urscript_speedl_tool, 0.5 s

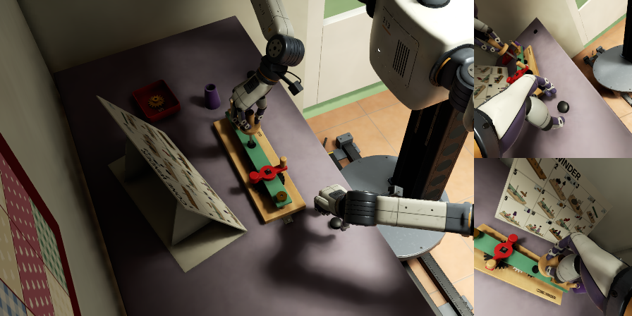R -30 1097 949, 0 100 0, -93 0 -37, 13, tips 14 31 124, 23 56 125, 7 63 125, -10 43 56, -22 42 51. L 177 1206 723, 0 100 0, 39 0 -92, 56, tips 15 -11 125, 23 -82 126, 6 -82 125, -10 -40 66, -21 -39 60. Base. Camera 1252, -5 80 60, 100 6 0

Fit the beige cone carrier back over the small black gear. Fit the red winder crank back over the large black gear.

speedl(in_tool([0.000, 0.000, 0.065, 0.00, 0.00, 0.00]), a=5) # right
rq_move(255) # right
set_thumb([0.000, 0.000, 0.000]) # right
set_index([0.000, 0.000, 0.000]) # right
set_middle([0.000, 0.000, 0.000]) # right
set_ring([0.000, 0.000, 0.000]) # right
set_little([0.000, 0.000, 0.000]) # right
speedl(in_tool([0.000, 0.000, 0.000, 0.00, 0.00, 0.00]), a=5) # left
rq_move(106) # left
set_thumb([0.000, 0.000, 0.000]) # left
set_index([0.000, 0.000, 0.000]) # left
set_middle([0.000, 0.000, 0.000]) # left
set_ring([0.000, 0.000, 0.000]) # left
set_little([0.000, 0.000, 0.000]) # left
set_base([0.000, 0.000, 0.000])
